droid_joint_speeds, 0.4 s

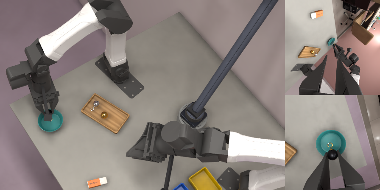R joints -18 1 119 55 84 94, 353 -333 859, 10 7 -99, 93 -37 7, 24. L joints 55 -18 120 24 81 -78, 295 -8 1006, 33 -74 -59, 52 -38 77, 26. Camera 614 213 2140, -37 -27 -89, -71 70 9

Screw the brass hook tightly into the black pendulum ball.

[0.00, 0.01, 0.02, -0.02, 0.00, 0.00, 0.81, 0.00, 0.00, 0.00, 0.00, 0.00, 0.00, 0.66]
